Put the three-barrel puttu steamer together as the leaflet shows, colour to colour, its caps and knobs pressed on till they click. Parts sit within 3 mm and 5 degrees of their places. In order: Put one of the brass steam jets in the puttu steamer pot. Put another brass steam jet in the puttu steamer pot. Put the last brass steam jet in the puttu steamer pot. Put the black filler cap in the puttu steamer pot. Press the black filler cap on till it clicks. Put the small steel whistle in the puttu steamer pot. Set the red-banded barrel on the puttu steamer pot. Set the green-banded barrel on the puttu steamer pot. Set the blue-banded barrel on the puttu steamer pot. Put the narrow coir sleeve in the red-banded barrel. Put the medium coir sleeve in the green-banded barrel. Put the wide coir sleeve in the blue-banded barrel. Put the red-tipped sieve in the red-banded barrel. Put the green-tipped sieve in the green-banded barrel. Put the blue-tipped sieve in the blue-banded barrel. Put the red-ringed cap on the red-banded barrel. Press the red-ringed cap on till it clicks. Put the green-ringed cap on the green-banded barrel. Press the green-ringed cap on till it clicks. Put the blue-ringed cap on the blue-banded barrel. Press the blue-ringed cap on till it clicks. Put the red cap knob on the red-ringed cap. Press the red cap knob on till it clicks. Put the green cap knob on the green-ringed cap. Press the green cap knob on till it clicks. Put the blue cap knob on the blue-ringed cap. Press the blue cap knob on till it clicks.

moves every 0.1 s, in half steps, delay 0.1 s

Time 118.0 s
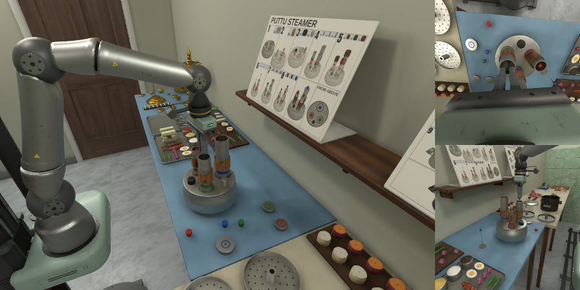C531 R483602412500600500449500586009e397522391

R499510498
hold
hold
R500500500
R500500500500500500510
R500500500500500500505
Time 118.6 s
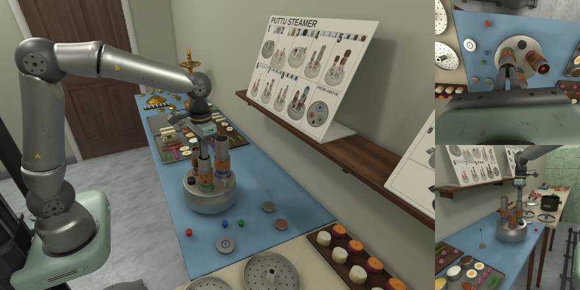C531 R483605412500600500449500586009e398523392

hold
hold
R501498502
R500484509
R500474523
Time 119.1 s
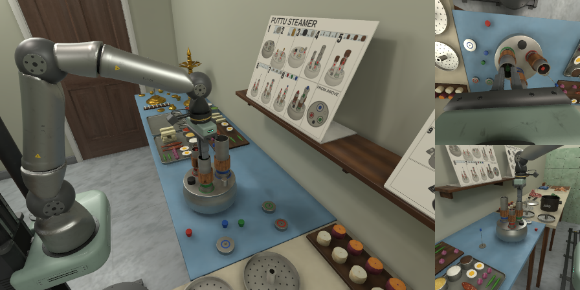C531 R483605412500600500449500586014e398523392

R497480555
R495492588500500500518
R494504607
R494514610e517516550
R497522608
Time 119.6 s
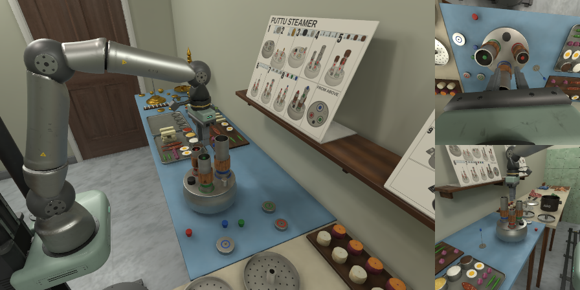C531 R482601430500600500449500586032e400524397

R499524607
R505530601
R509540601
R518550596
R523558588
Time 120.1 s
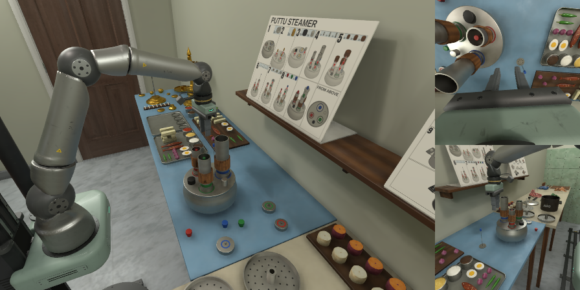C531 R483609459500600500449500586032e408532413

R525568576
R523572561
R516562539
R508546518
R503526505
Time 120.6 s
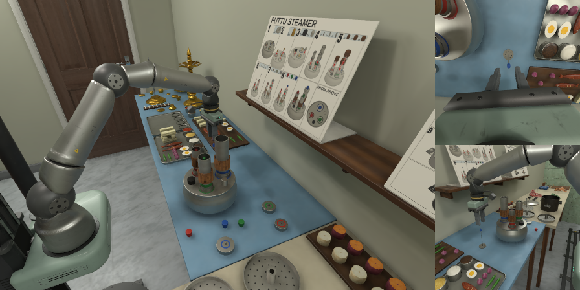C531 R489627478500600500449500586032e418545427

R500510500
hold
hold
hold
hold
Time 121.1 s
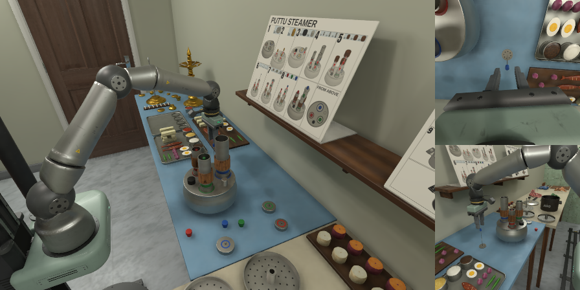C531 R489631479500600500449500586032e419546428

hold
R502510499
R502520499500498500500
R502524499
R500520500
R500514500
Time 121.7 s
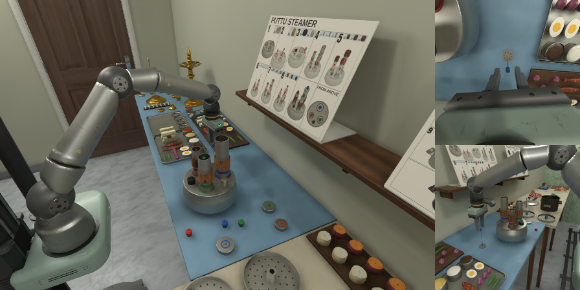C531 R490635478500600500448500585032e420547429

hold
hold
R498500501500500500469
hold
R500500500
